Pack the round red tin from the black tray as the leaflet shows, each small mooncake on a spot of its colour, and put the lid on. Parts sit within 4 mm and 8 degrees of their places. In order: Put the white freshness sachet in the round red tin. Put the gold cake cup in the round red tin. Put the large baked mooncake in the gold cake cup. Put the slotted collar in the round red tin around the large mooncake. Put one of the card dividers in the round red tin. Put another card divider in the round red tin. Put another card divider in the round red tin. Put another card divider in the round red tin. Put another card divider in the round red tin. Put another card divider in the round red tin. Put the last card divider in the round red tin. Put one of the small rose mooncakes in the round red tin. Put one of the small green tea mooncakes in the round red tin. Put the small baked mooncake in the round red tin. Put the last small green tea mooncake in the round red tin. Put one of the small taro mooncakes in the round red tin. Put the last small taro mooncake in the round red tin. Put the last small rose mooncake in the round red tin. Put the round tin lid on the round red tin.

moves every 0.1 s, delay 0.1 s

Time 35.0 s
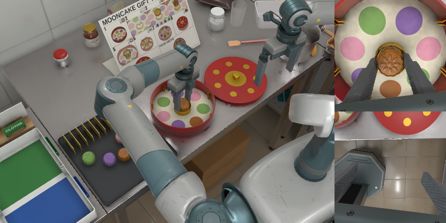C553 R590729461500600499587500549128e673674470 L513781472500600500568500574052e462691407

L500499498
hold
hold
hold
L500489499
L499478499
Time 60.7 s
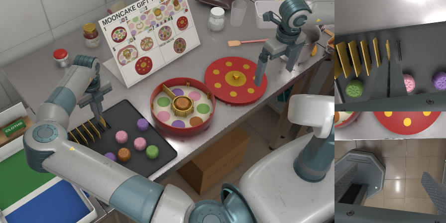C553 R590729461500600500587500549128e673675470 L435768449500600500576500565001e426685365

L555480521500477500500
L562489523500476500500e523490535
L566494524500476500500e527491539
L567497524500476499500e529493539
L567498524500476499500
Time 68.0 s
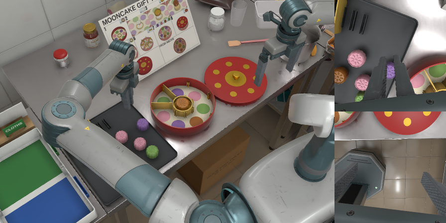C553 R590729461500600499587500549128e673674470 L460764457500600500542500591014e435680379

L437501471500521500500e478506464
L440502472500521500500
L447506476500522501500
L456511480500521501500
L468518485500518501500
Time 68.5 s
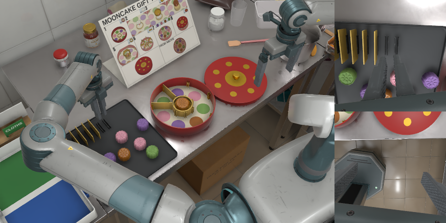C553 R590729461500600499587500549128e673674470 L436765447500600501567499574014e425683364

L479523490500514500500
L489523494500509500500
L495520496
L499513498
hold
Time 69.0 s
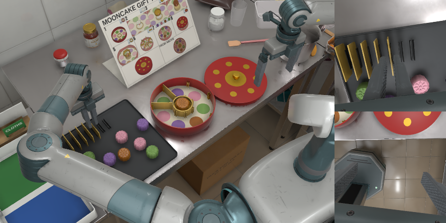C553 R590729461500600499587500549128e673674470 L429774444501600500578499563014e423688360

hold
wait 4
L501498500
hold
hold
L501499500
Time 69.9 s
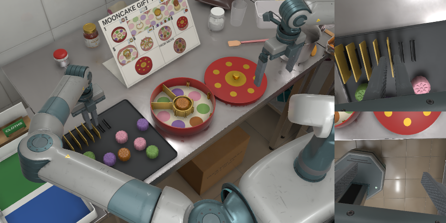C553 R590729461500600499587500549128e673674470 L429775444500600500578500562014e423689360

hold
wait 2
L500507499
L500515499499500501500
L500520499
L500518500
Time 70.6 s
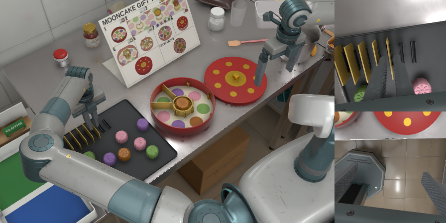C553 R590729461500600499587500549128e673674470 L429778444500600500578500562014e423690361

L500512499500500500500
hold
hold
L500499499501500500486
hold
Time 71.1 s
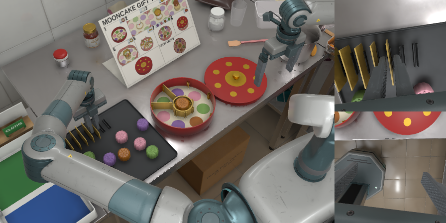C553 R590729461500600499587500549128e673674470 L429782444500600500578501562014e423693362

L500499499500500500500
hold
hold
hold
L501488499
L501474499
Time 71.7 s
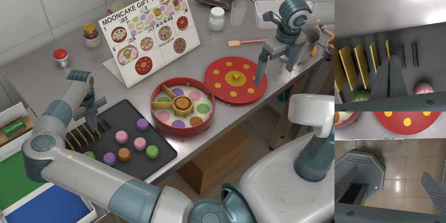C553 R590729461500600499587500549128e673674470 L429782444500600500578500562001e423693362

L503457500e501477499
L508447500500499500500
L521448502500498500500
L536456505500496500500
L552470508500495500500
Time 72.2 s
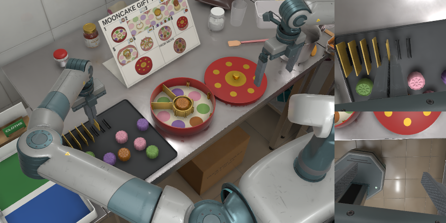C553 R590729461500600499587500549128e673674470 L431767445500600500578500563001e423684361

L563482510500493500500
L570491511500492500500e517490530
L573495512500491499500e520492534
L574498512500491499500e522492535
L574499511500491499500
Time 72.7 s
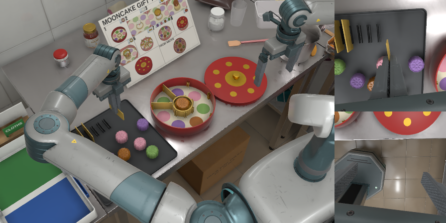C553 R590729461500600499587500549128e673674470 L455759449499600500571500570001e428678369

L574499511500490499500
L574499511500490499500
L574499512500490499500
L575499512500491500500e537495541
L574499512500491500500
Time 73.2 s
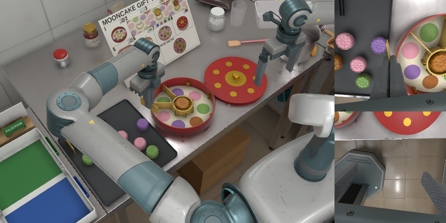C553 R590729461500600499587500549128e673674470 L485759454500600500561500579001e439676384

L574499511500491500500
L573499511501491499500
L571499511501491499500
L564502509501492499500
L556507508500493499500e540503528
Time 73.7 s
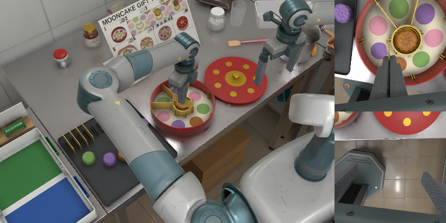C553 R590729461500600499587500549128e673674470 L518759460499600500549500587001e460675403

L542514506500494499500e533508523
L529520504
L516522501
L507521500
L502514499
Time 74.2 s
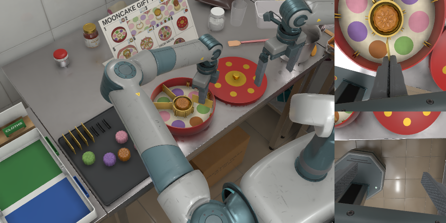C553 R590729461500600499587500549128e673674470 L532765463500600499543501590001e469677409

L500507499501500500500
hold
hold
L500499498
hold
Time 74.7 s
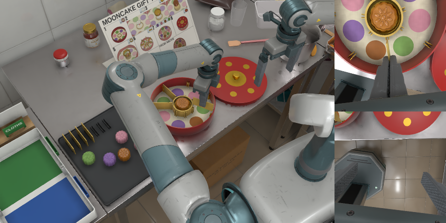C553 R590729461500600499587500549128e673674470 L533769463500600500543500590001e469680410

L499500499
L499502499
L499504499
L499505499
L500506499
L500506498
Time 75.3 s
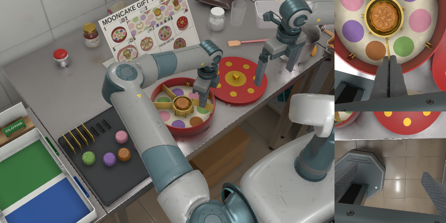C553 R590729461500600499587500549128e673674470 L532770463500600500543500590001e469680410

L500507498
L500507498
L500507498
L500507498
L500507498
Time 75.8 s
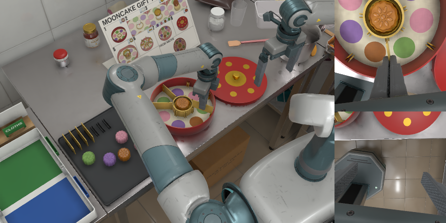C553 R590729461500600499587500549128e673674470 L532773463500600500543500590001e469682410

L500507499
L500506499
L500506499
L500506499
L500507499
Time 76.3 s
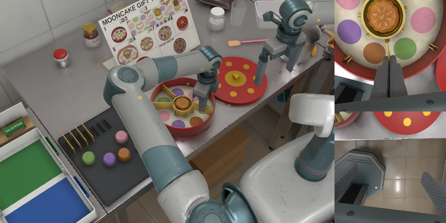C553 R590729461500600499587500549128e673674470 L533776463500600500543500590001e469684411

L499507499
L499507499
L500506498
L500507498
L500507498
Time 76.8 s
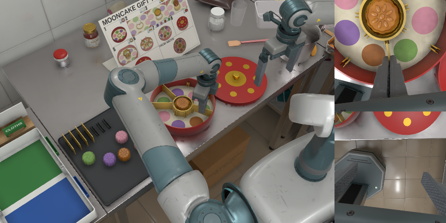C553 R590729461500600499587500549128e673674470 L532779463500600500543500590001e470686411

L499507499
L499505499
hold
hold
hold
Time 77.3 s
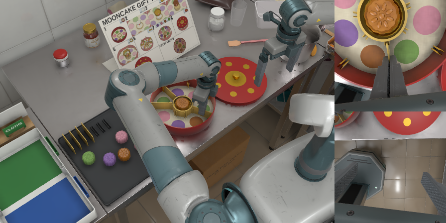C553 R590729461500600499587500549128e673674470 L532782463500600500543500590001e470688411

hold
hold
L499499498
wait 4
L500499498500499500513
hold
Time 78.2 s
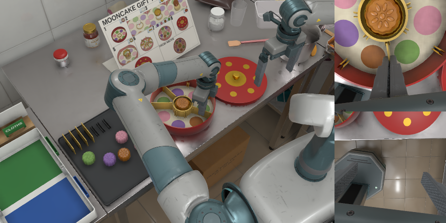C553 R590729461500600499587500549128e673674470 L532782463500600500543500590001e469688411

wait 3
L499499499
hold
hold
L500488499
L500476499
L498462498
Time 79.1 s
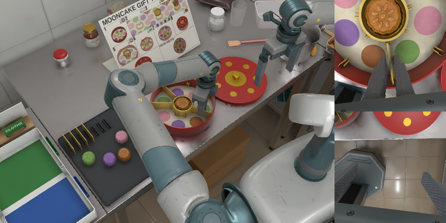C553 R590729461500600499587500549128e673674470 L532780463500600500543500591014e469688411

L495456497500501500500
L484458495500502500500
L471467492500503500500e479479484
L455479489500505500500
L442489486500506500500
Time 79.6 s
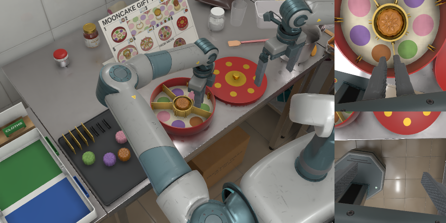C553 R590729461500600499587500549128e673674470 L527765461500600500545500590014e465679407

L434495485500507500500
L430498484500508500500
L429499483499509500500
L429499483499509500500e461504462
L430499483500509500500e464502461
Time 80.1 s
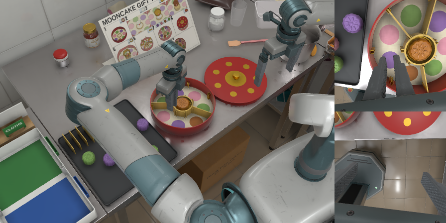C553 R590729461500600499587500549128e673674470 L500764456500600500554500584014e448678393

L429499484500509501500
L429500483500509501500
L429500483500509501500
L429500483500508500500
L429499483500508500500
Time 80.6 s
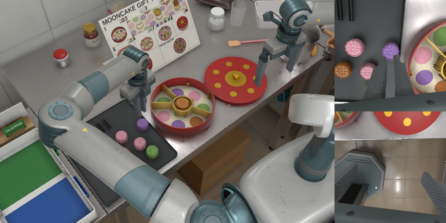C553 R590729461500600499587500549128e673674470 L471764450500600500564500576014e433679377

L429499484500508500500e480505466
L429499484500509501500e483505469
L430500484500509501500e486504473
L432501484500509501500
L438505485500508501500
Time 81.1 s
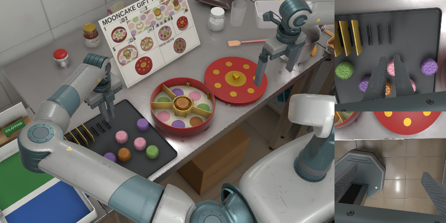C553 R590729461500600499587500549128e673674470 L443764444501600500573499568014e425681362

L447511487500506501500
L461518490500505501500
L473524493
L485524496
L494521498
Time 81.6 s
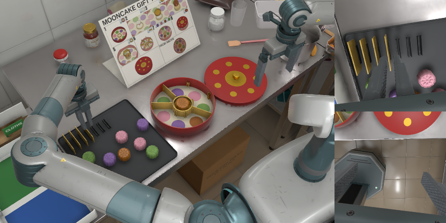C553 R590729461500600499587500549128e673674470 L424770439500600500578500562014e421686356

L498513499
L500506499
hold
hold
hold
hold
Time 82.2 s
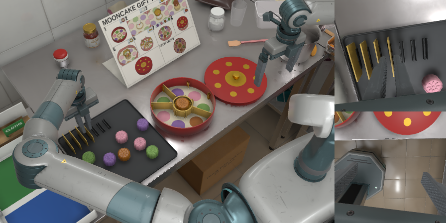C553 R590729461500600499587500549128e673674470 L423775439500600500578500562014e421689356

hold
hold
L501499500
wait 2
L501508500
L501515500
L500520500
L500518500
hold
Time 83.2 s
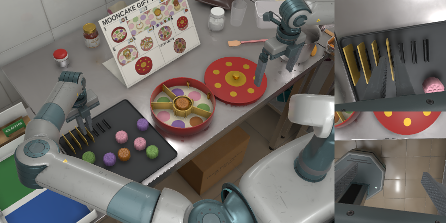C553 R590729461500600499587500549128e673674470 L423779440500600500578500562014e421691357

hold
L500501499
L501500499501500500486
hold
hold
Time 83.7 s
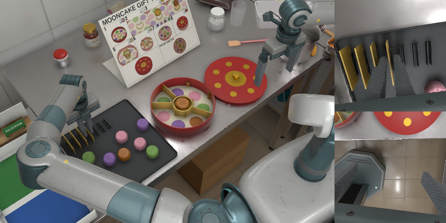C553 R590729461500600499587500549128e673674470 L423782440500600500578500562014e421692357

hold
hold
hold
L500499499
hold
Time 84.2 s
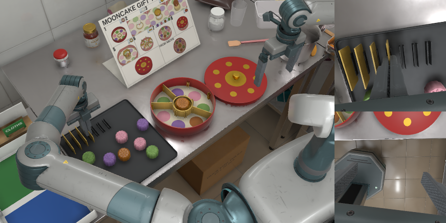C553 R590729461500600499587500549128e673674470 L423782440500600501578500562001e421692357

hold
L500488499
L501476499e501487502
L502460500e501480501
L506451499e502474501
L517449501499501500500e503476501
L529455502499503500500e505478506
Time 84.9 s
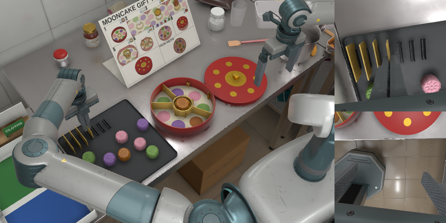C553 R590729461500600499587500549128e673674470 L424772440500600501578500562001e421687356

L545467505499505500500e507483512
L557479506500507500500e509487518
L565488507500508499500e510491520
L568494507500509499500e512494524
L569497507500509499500e515494529
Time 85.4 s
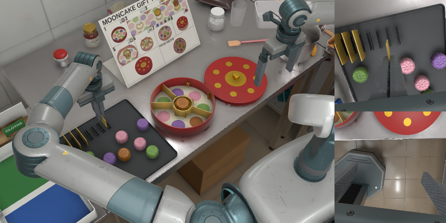C553 R590729461500600499587500549128e673674470 L441760442500600500583500556001e424679359

L570499507500510500500
L570499507500510500500
L571499507499510500500
L570499506499509499500
L570499506500509499500
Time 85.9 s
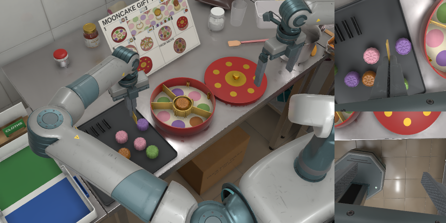C553 R590729461500600499587500549128e673674470 L469759446499600500589501545001e430677371

L570499507500509499500e529497539
L570499507500509499500e532497540
L569499507500509499500e535497540
L566500506500509500500
L559504505500509500500
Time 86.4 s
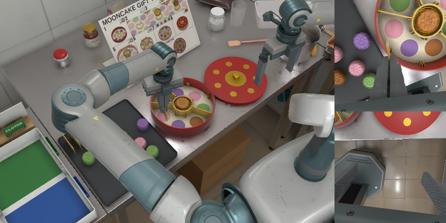C553 R590729461500600499587500549128e673674470 L498759449500600500594500533001e442675387

L549508504500508499500
L536515503
L524521502501503499500
L513522500
L506519499
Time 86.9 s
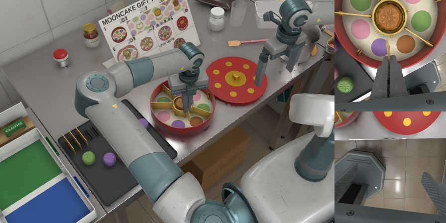C553 R590729461500600499587500549128e673674470 L517763451500600499597500524001e453678398

L502512498500501500500
hold
L500502499
hold
hold
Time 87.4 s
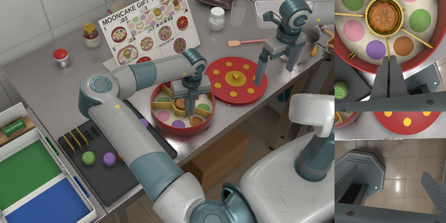C553 R590729461500600499587500549128e673674470 L519769451500600499597500523001e454681400

hold
hold
hold
L499499498
hold
hold
L499499498
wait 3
L499500499
L499502499501500500500
L499504499
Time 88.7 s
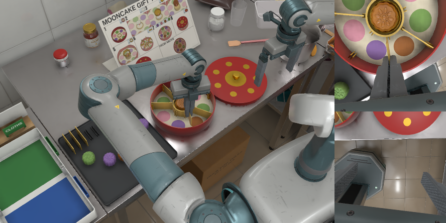C553 R590729461500600499587500549128e673674470 L518769451500600500597500523001e454681400

L500506499
L500506499
L500507498
L500507498
L500507498
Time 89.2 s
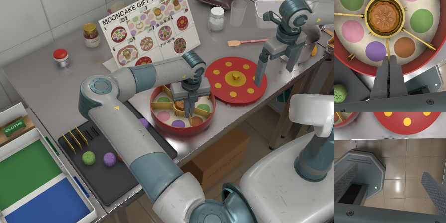C553 R590729461500600499587500549128e673674470 L518771451500600500597500523001e454683400

L500507498
L500507499
L500506499
L499506499
L499507499
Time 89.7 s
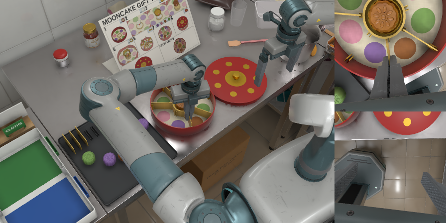C553 R590729461500600499587500549128e673674470 L518775451500600500597500523001e454685400

L499507499
L500507498e502503502
L500507498
L500507498
L500507499
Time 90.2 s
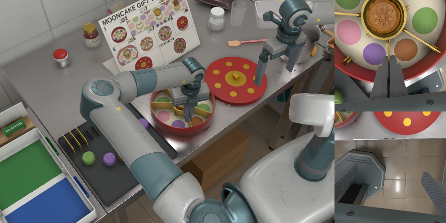C553 R590729461500600499587500549128e673674470 L518778451500600500597500523001e454686400

L500507499
L499506499
L499506499
L499506499
L500506499
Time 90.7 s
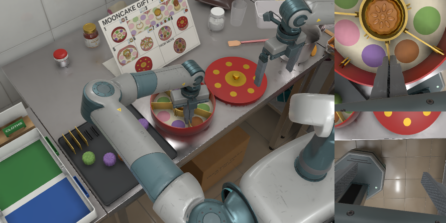C553 R590729461500600499587500549128e673674470 L518781451500600500597500523001e454688401

hold
hold
hold
L500499498500500500513
hold
hold
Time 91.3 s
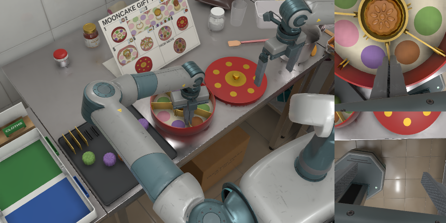C553 R590729461500600499587500549128e673674470 L518782451500600500597500523010e454689401

hold
hold
hold
L499488499
L499476499
L498462499
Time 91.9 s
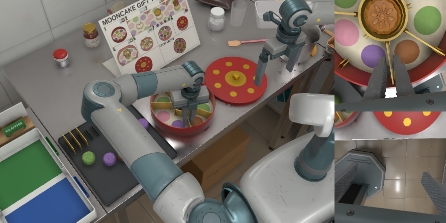C553 R590729461500600499587500549128e673674470 L518781451500600500597500523014e454689401

L496455498
L485458496500499499500
L473466494500497499500
L455479491500495500500e473489473
L442489489500493500500e467493466
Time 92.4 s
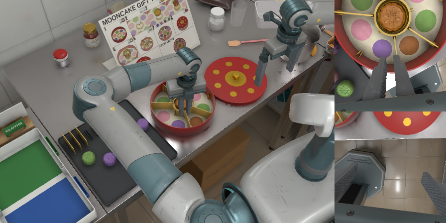C553 R590729461500600499587500549128e673674470 L513765451500600500597500525014e451680397

L432496488500492500500e464498461
L428498487500491500500e464502459
L427499487500491500500e466503458
L427499487500491500500e469503458
L427500486500491500500
